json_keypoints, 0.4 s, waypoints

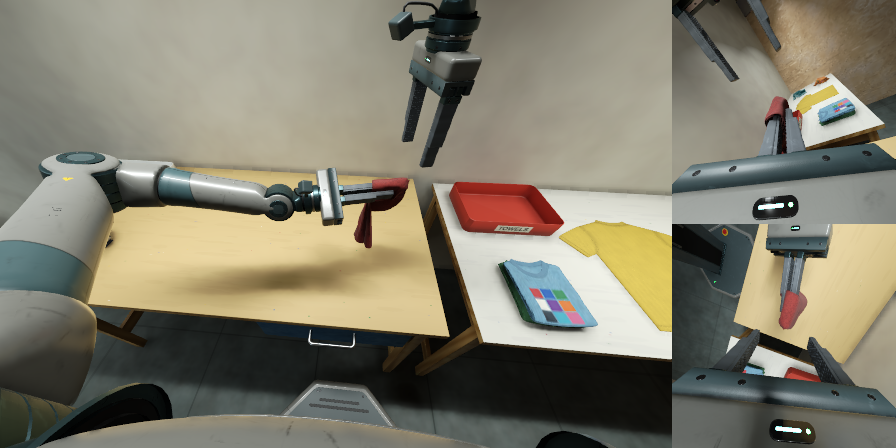R 578 -123 1230, 0 -1 -100, 97 25 0, 89. L 568 -78 1118, 24 -97 0, -89 -22 -40, 8. Base. Head 5 48. Camera 135 7 1472, 66 6 -75, 9 -100 0
{"right": {"points": [577.7, -122.2, 1350.3, 524.8, -136.6, 1230.3, 630.7, -109.4, 1230.2]}, "left": {"points": [538.6, 38.0, 1117.9, 555.5, -81.4, 1112.3, 580.1, -75.3, 1123.2]}, "base": [0.0, 0.0, 0.000], "head": [0.089, 0.838]}

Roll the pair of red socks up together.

{"right": {"points": [577.6, -122.2, 1350.2, 524.8, -136.5, 1230.3, 630.7, -109.3, 1230.2]}, "left": {"points": [538.4, 38.2, 1118.3, 559.4, -80.2, 1107.3, 575.4, -76.3, 1128.1]}, "base": [0.0, 0.1, 0.000]}
